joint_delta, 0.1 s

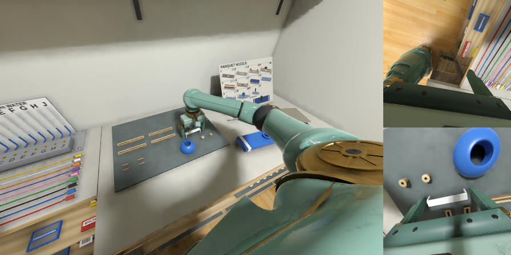R joints 62 49 -57 87 102 -113 77, 530 -338 25, 0 -1 -100, 17 99 -1, 106. L joints 102 76 -91 121 127 -110 -18, 409 355 161, 1 0 -100, 99 -15 1, 100. Torso joints 282. Base. Head -37 44. Camera 155 -49 521, 57 -43 -70, -60 -80 0

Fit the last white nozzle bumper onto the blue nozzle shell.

R501499500499501499500471
